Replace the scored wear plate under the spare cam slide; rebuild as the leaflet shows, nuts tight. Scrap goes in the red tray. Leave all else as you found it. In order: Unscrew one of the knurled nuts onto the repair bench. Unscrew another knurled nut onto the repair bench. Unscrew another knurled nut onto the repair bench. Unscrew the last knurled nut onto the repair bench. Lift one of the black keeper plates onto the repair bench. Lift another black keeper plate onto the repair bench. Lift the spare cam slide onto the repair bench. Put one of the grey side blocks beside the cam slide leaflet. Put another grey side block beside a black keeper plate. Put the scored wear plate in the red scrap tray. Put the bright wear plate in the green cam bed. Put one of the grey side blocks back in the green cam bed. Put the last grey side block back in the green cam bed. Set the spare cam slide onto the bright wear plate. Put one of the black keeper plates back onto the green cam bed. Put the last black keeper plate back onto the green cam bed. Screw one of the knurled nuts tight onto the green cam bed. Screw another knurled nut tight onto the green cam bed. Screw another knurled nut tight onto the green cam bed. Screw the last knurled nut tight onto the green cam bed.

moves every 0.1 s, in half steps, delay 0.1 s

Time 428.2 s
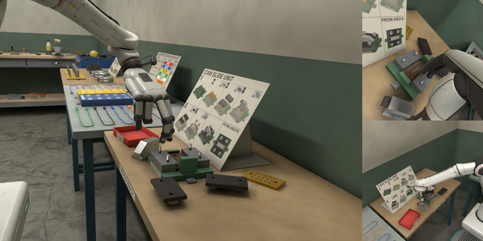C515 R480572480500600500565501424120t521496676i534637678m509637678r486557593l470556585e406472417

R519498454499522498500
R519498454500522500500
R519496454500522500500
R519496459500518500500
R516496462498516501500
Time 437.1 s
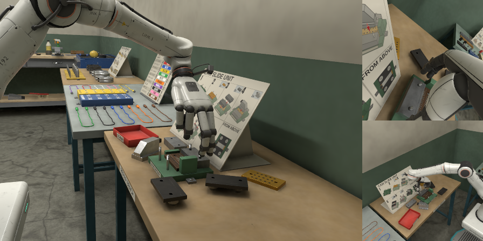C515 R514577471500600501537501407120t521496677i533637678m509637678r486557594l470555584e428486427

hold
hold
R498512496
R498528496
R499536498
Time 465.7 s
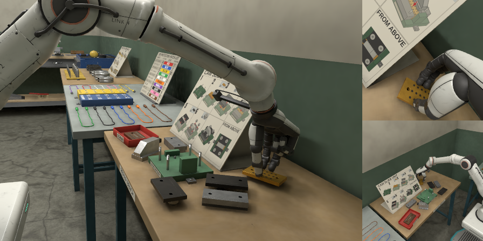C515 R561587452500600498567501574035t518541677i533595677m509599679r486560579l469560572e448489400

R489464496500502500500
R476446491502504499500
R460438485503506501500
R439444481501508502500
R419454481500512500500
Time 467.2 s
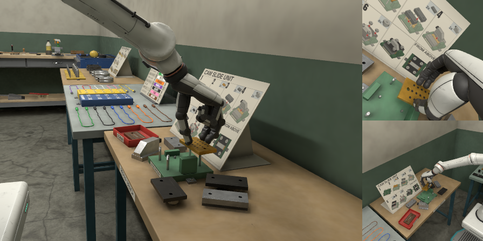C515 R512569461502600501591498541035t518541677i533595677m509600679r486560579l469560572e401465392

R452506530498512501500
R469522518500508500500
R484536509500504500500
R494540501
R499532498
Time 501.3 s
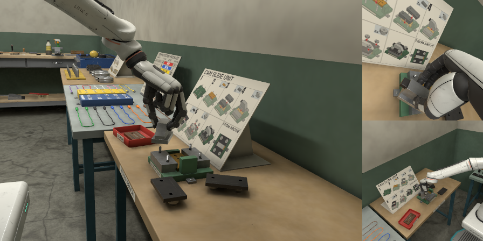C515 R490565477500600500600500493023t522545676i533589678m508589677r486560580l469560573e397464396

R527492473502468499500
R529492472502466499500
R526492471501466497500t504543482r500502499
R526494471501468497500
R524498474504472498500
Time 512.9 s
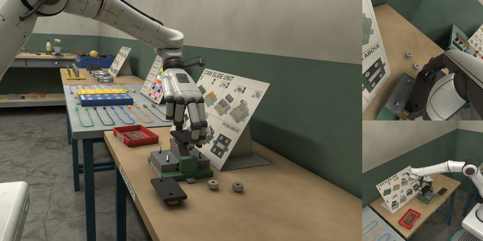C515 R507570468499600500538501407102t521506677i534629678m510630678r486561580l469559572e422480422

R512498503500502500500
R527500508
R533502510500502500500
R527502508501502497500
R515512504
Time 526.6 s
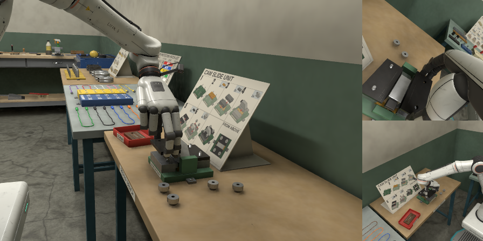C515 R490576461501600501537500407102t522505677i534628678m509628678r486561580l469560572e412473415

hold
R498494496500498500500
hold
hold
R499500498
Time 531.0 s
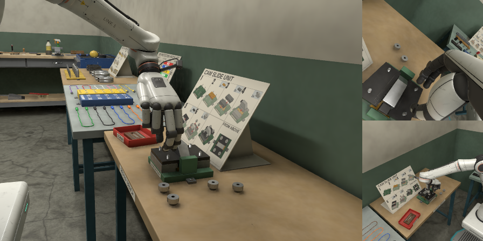C515 R491572457501600501545500411045t521532677i534597678m509598678r486557594l470556585e409470410

R500500470500488500500t501508498i500494499m500494498r500501498l500500498
R502502469500488500500t500503500i500499500m500499500r500501500l500500499
R500502470500486500500t500505499i500498499m500498499
R500502470500486500500t501512498i499495499m500495499r500500497l500501497
R501504467499486498500t500499500i500501500m500501500r500499501l500500501
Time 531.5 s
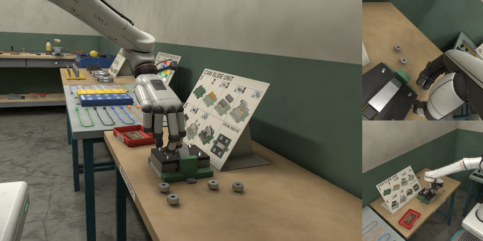C515 R491573450500600501556501417035t522538676i534594677m509594677r486558593l470556584e405467404

R501506467499486498500t500504500i500499500m500499500r500500499l501500500
R500506470500486500500t499494502i501504501m500504501r500500502l500500502
R499508468500486500500l500500501
R501510467500488500500
R502512469499488498500i500501500
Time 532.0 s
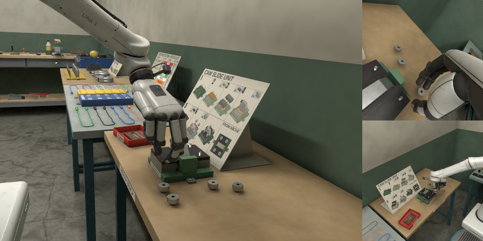C515 R492575441500600501566501425036t521538677i534595678m509596678r486557593l469556584e400465397

R500512470497486499500
R500512470498486501500
R499512474500490500500
R500514476499490498500
R499514478499490498500
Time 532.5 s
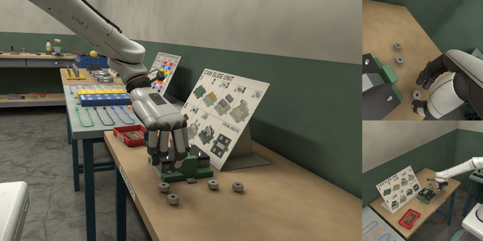C515 R492579434500600500575500434037t521537677i534596678m509596678r486557594l469556585e397464392

R499514483500492500500
R500512485500494500500
R500512489
R499512494
R498512496
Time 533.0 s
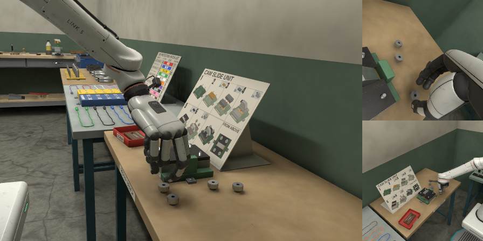C515 R492583430499600500579500438037t521537677i534596678m509596678r486557594l469556585e396464391

R499512498
hold
R499502498500498500500
hold
hold
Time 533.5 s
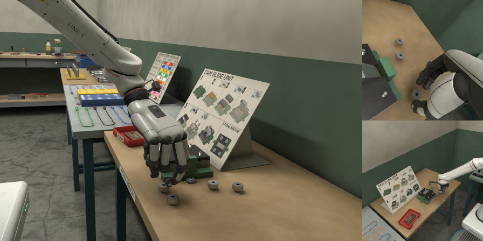C515 R492585430500600499579500439037t521537677i534596678m509596678r486557594l469556585e397464391

hold
hold
hold
R502498499
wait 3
R498512496
R498524495
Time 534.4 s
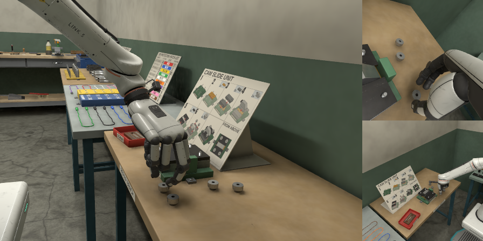C515 R492585430500600500579500439037t521537677i534596678m509596678r486557594l469556585e397464392

R498528496
R499526498
R497516499
hold
hold
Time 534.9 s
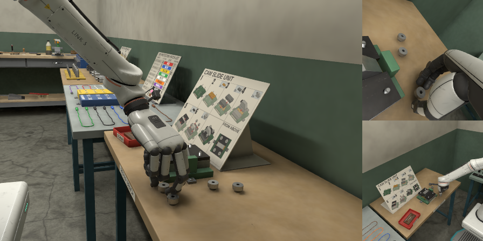C515 R492591430500600499579500439037t521537677i534596678m509596678r486557594l469556585e399464394

R499500498
Rt500504500i500497500m500498500
Rt500506500i500495500m500496500
Rt500506500i500495500m500496500
Rt500505500i500495500m500496500
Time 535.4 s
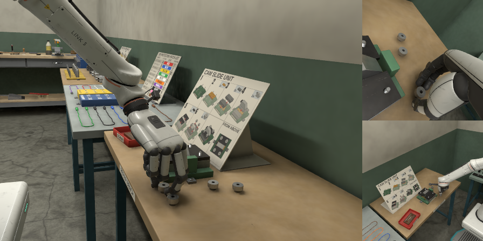C515 R492592430500600499579500439030t521542677i534592678m509593678r486557594l469556585e399464394

Rt500505500i500495500m500496500
Rt500505500i500495500m500496500
Rt500502500i500495500m500496500
Ri499499500m499500500
Rt501508498i499497499m500498499r500500499l501500499
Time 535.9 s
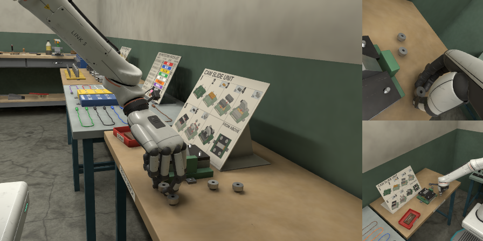C515 R492591430500600500579500439020t521545677i534586679m509588678r486557594l469556585e399464394

Rt501516496i499494498m500495498r500500496l501501496
R499498498t502519494i499491497m500493497
R499494498m500492497r500500496l501501496
R499488498t502517495i498490497m499491497r500500496l501501497
R499482498r500500496l500501497
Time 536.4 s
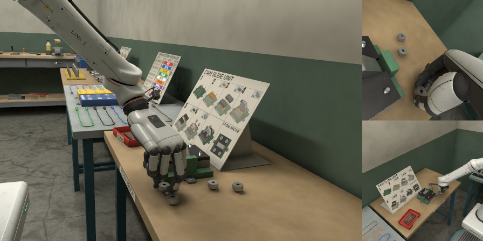C515 R492590430500600499579500439017t521549676i534586678m509588678r486557588l470557579e399464393

R499480498r499501496l500501497
R500484500t503517495i498489497r499501496l500501497
Rt503511497i498492498m501495498r500501496l500501497
Rr500501496l500501497
Ri498492497l500501497
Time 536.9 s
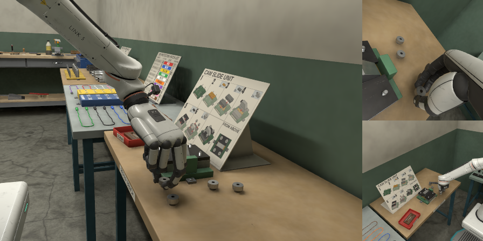C515 R492588430500600499579500439017t521548677i534586679m509587678r486558582l469559574e398464392

R499496498r499502498
R499482503
R499468512502502499500
R496456530
R493452549500502500500
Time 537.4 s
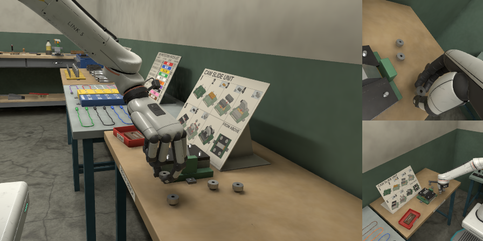C515 R492583432500600500578500438017t521548677i534586678m509587677r485560580l469560572e396464391

R490450568500504500500t502513496r500501499
R487454580500506500500t502515495i498491497
R487462589501506502500t502517495i498490497m500493497
R486472593501504502500i498489497
R489480588501504502500t503517495
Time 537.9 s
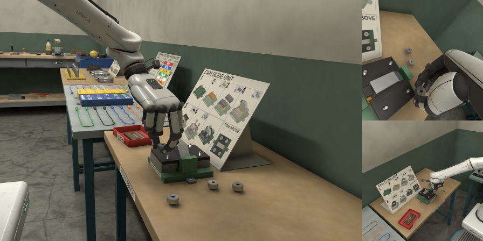C515 R488570455501600500575499434016t521549676i535586678m509587677r486561579l469560572e400465399

R489484579503504501500
R492494560503504501500
R494508540
R497524519
R499530503
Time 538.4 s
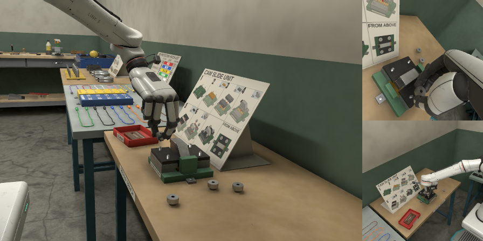C515 R486570470501600500573500432016t521549676i535586678m509587677r486561579l469560572e403468408

R498520496
hold
hold
hold
hold
R501504497
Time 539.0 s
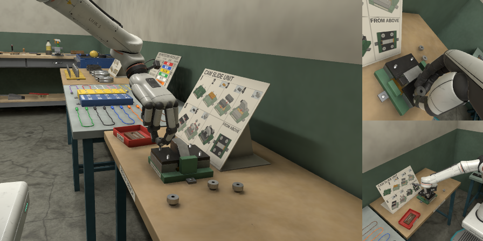C515 R486574470500600501573500432016t521549676i535586678m509587677r486561579l469560572e404469410

R502508499
R502512499501502502500
R499512498
R498506496500500500500
Rt505518495
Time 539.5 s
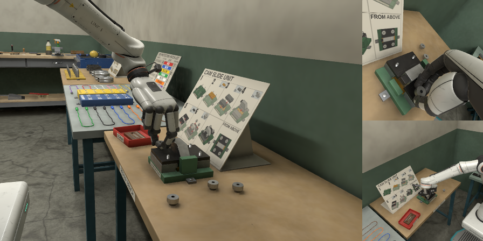C515 R487577470500600501573501432016t521548677i535585678m509586677r486561579l469560572e405469411

Rt504515496i497491497m499495498r500501500
Rt504512497i497492498m500496499
R501500497500506500500
R501500497500540500500i498492497
R499500498500574500500t504514496
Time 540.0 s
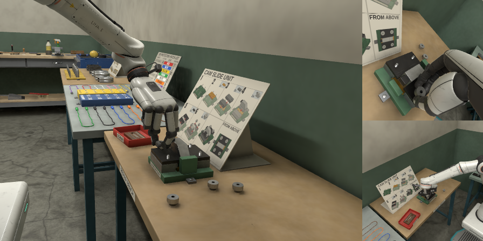C515 R487577470500600501569500428017t521547677i534586679m509586677r486561579l469560572e406470411

R499500498499590503500t503516495i498491497m500495498
R499500498499594503500t503518495i498490497m500494498
R499500498499596503500t503518494i498489496
R499500498501592502500
R498500496501594502500
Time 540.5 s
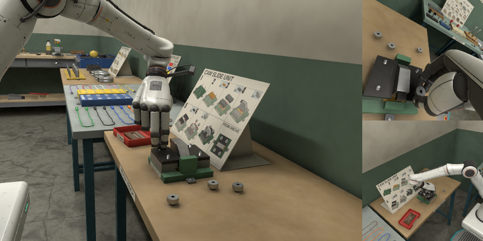C515 R487577470501600500491500400017t522548677i534586678m509586678r486561579l469560572e420481426

R497500497501586502500
R497498499502554504500
R497498497502518504500
hold
hold
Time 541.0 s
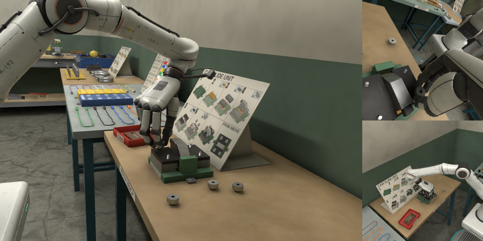C515 R487577470500600501444500417017t522547677i534585678m509585677r486561579l469560572e430489428

Rt502514496i498492498m500496498
Rt500505499i499497499m500499499
Rt500499500i500501500m500501500
R496498500500496500500t500499500i500501500m500501500
R497500499500470500500t500499500i500502500m500502500
R497500497500444500500t500498500i500502500m500503500
R497498497502432499500t500496499i500503499m500505500
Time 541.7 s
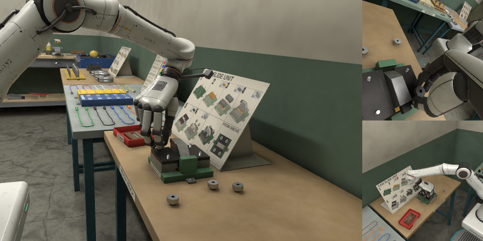C515 R487577470499600501458500409022t522545677i534589678m509587677r486561579l469560572e429488429

R498496496501430497500m500503500
R498496496499428498500t500498500i500502500m500501500
R497496493499434498500i500500501r500499502l500499502
R485494472498460496500t499500500r500497509l501497507
R475492454500486496500i499500500m500501501r500498506l501498505
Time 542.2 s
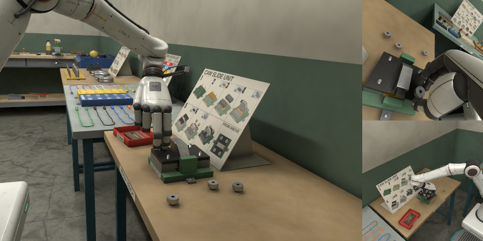C515 R486577469499600501518501402029t522541677i535591678m509591677r486560581l469559573e417479424

R497494473l502497505
R529494501t500505500r500500503l501498504
R545498508
R544498507t508507500r500500503l500500502
R520498526t511512499r500499502l500501502
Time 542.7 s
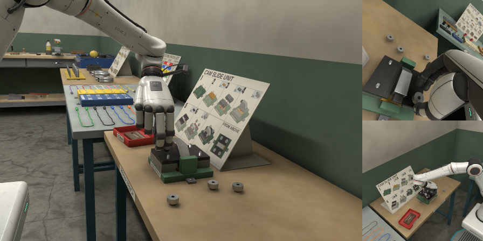C515 R489576467500600501521501402038t514532678i534591678m509592678r486558589l470555581e415477420

R491500548t509515498r500499502
R466500537499500498500t503507498
R450500507t499499500r500500502
R442500497t497496500m499491497r500500501
R447500495t497496500i499494499m499492497
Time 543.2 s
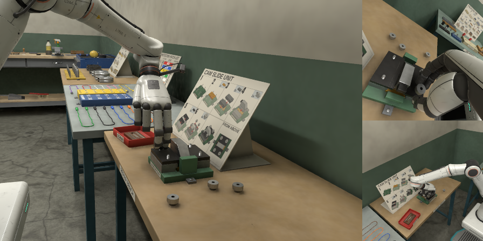C515 R484576472502600500521499402030t524545676i535599679m509594679r486557592l469556583e416479424

R483500466i498488498m500498499
R520498437i498488498m500501501
R540498456i499495499
R544498496i500501500r500500501l501500501
R546498510t504502500i501503500
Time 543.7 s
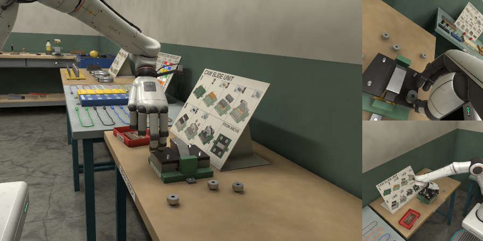C515 R485576465501600501521501402028t515540676i533588678m509591678r486557592l470556583e413475419

R545498508t510503501
R523498527t513509500
R491500548t509512499
R463500536t502505499
R449500507t498500500
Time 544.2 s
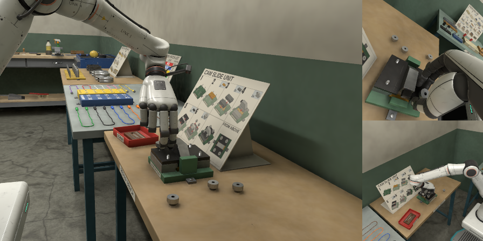C515 R489576473501600499521499402030t525544677i534591678m509599680r486557593l470556584e417480425

R442502497t496498500m500491497
R446502496m500493497
R480502465i497489499m500499500
R518498437i497488498m500501501
R542498455i499495499
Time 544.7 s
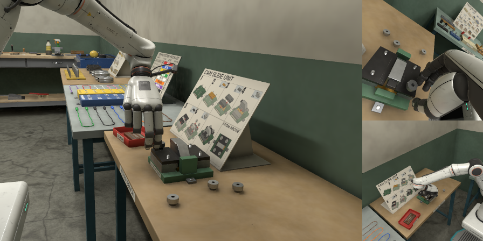C515 R482577466502600500521500402027t521542677i533590678m509591678r486557593l470556584e412475419

R545498498i500501500m500501500r500500501
R544498511
R543498507t510503500
R523498527t513509499i500501500
R493500549t509512498
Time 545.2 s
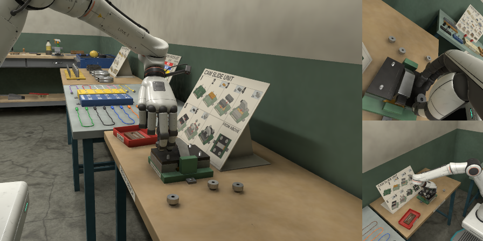C515 R491576467501600500521500402035t520535677i533590678m509592678r486557594l470556584e417478422

R463500536t502505499
R448500506t498500500
R442500497t497498501m499491498
R447500495m500492498
R480502465i498489498m500498499
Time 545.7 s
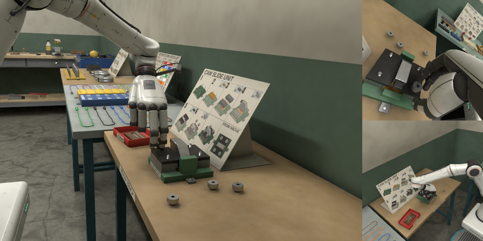C515 R480577472502600500521500402032t522542677i534599679m509590678r486557594l470556584e413477423

R518498437t499500500i499488498m500501500
R541496458i500496500
R545498498i500501500
R546498510
R543498507t510504500i500502500
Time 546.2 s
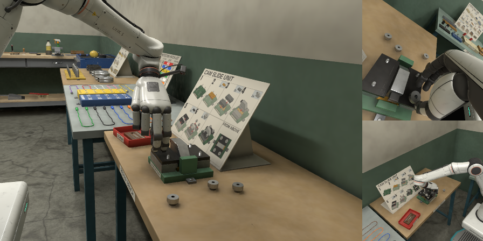C515 R488577466500600500521500402036t512534677i533590678m509591678r486557594l470556584e416477421

R520500526t512510499
R491500548t508512498
R463500536t502505499
R449500507t498500500
R442500497t497498500m500491498
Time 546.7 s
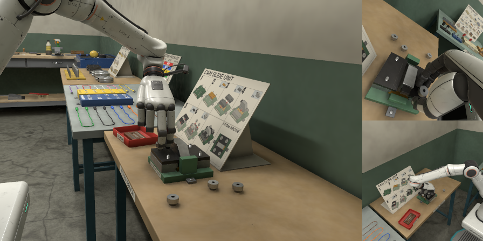C515 R487577473501600499521499402031t524544676i534593678m509599679r486557594l470556584e417480425

R446500496m500492498
R480502465i498489498m500498500
R520500437i498488497m500501500
R542498455i499495499
R543498499i500501500
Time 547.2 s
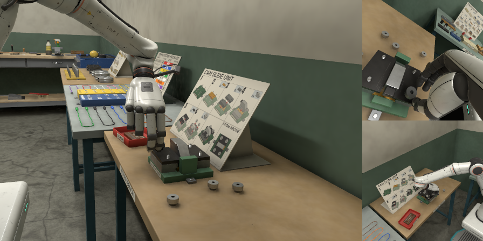C515 R484577464501600501521501402029t518539676i533588677m509591678r486557594l470556584e413475419

R544498511t504502500i501503501
R544498507t510504501
R522498525t512509500
R489500549t508512499
R461500537t502505499
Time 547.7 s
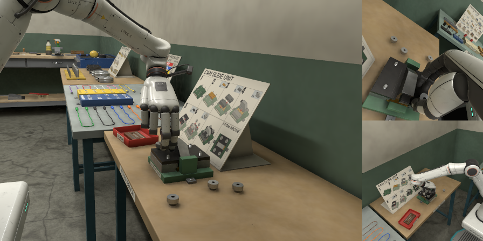C515 R490577472501600500521500402029t524542677i534591678m509594678r486557594l470556584e418480425

R449500507t498500500
R442500497t497498500m499491498
R450500500t497498500i498495499m499493498
R498502490i497489498m500499500
R547500477i498487498
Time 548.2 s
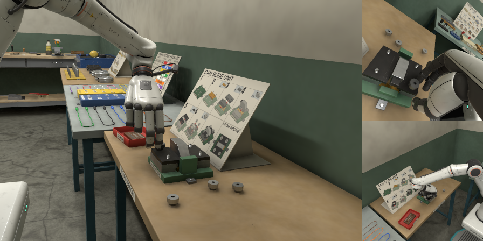C515 R480577472502600500521500402031t522542677i534600679m509590677r486557594l470556584e413477423

R548498481i499488498
Rm500501500
Ri500501500
Ri501504501
Ri501504501
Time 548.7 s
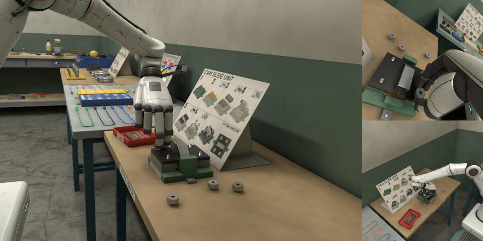C515 R487577470501600500521500402027t521542677i533589678m509591678r486557594l470556584e416478423

hold
Ri500501500
R500498496
hold
R498498496
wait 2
R480498474t500502500i500499500
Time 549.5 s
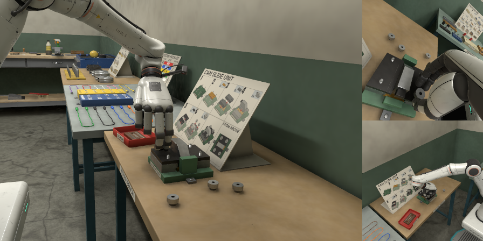C515 R487577469501600500521500402028t521542677i533591678m509591678r486557594l470556584e416478423

R469498455501500502500t500506499i500497499m500498499r500500497l500500498
R492498471t500509498i500497499r500500496l500500496
R529500502500500500500t501510498r500500496
R544500511i500499500m500499500r500500496l501501496
R544498507r499500496l501501497
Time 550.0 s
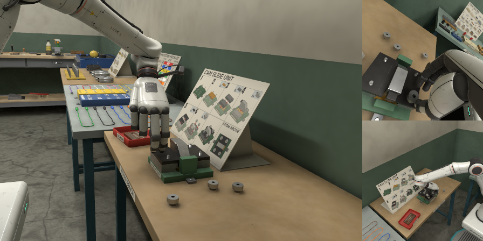C515 R486577466500600501521501402026t510541676i533588677m509590677r486557589l470556580e415477421

R527498525t510505500i500502501m500500501r499500503l500498504
R499498546t513510499m500501501r500500507l501498504
R466500532t508507499r500501505l500498504
R449500507t502500500m500496499r500500502l500500502
R443498499m499490498l500501502
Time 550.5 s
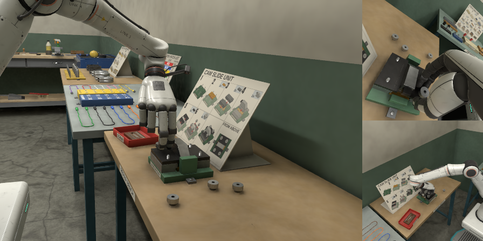C515 R487577472501600500521500402028t524545676i534592679m509597680r486557593l470554583e416479424

R448498497t497498501i499494499m499492498
R478502466m500498500
R518500437i498487497m500501500
R542498455
R545496498i500500499
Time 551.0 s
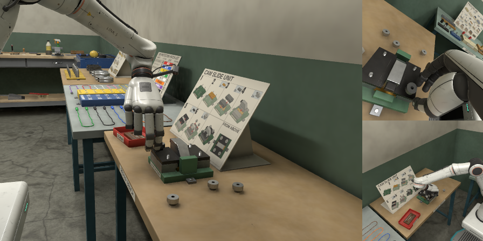C515 R483577464501600501521501402025t520542677i533588678m509589678r486557594l470556585e413475419

R546498510t504502499i500502500m500501500
R543498507i500503501
R523498527t513509499i500501501
R493498549t511514498
R465500535t505508499
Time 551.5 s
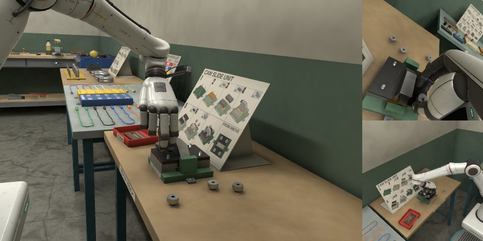C515 R491577470500600501521501402027t522542677i533590678m509590678r486557594l470556585e418480425

R449500507t499500500m500496499
R442500497t497498501m500490498
R444500496t497497501m500491498
R478500466i498489498m500498499
R518498437i498487497m500501500
